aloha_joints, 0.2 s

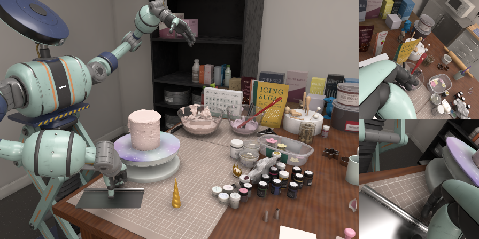R joints 87 41 -99 85 -54 72 95, 514 -158 -1, 0 0 -100, -49 87 0, 18, tips 17 24 106, 17 70 108, 6 44 74, -10 40 66. L joints 20 108 22 106 108 -74 105, 457 406 455, 52 -68 -52, -57 -73 38, 96, tips 15 12 123, 21 -106 124, 4 -106 125, -13 -107 122. Torso joints 392. Camera 1085 -707 553, -47 80 -36, 87 50 -1
[0.344, 1.888, 0.386, 1.845, 1.889, -1.297, 1.838, 1.00, 0.015, 0.012, 0.123, 0.021, -0.106, 0.124, 0.004, -0.106, 0.125, -0.013, -0.107, 0.122, 1.517, 0.724, -1.723, 1.481, -0.946, 1.255, 1.652, 0.19, 0.017, 0.024, 0.106, 0.017, 0.070, 0.108, 0.006, 0.044, 0.074, -0.010, 0.040, 0.066, 0.392]

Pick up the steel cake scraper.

[0.344, 1.889, 0.386, 1.845, 1.890, -1.297, 1.838, 1.00, 0.015, 0.012, 0.123, 0.021, -0.106, 0.124, 0.004, -0.106, 0.125, -0.013, -0.107, 0.122, 1.517, 0.724, -1.723, 1.480, -0.946, 1.255, 1.652, 0.14, 0.017, 0.029, 0.106, 0.017, 0.065, 0.108, 0.006, 0.043, 0.075, -0.010, 0.040, 0.066, 0.392]
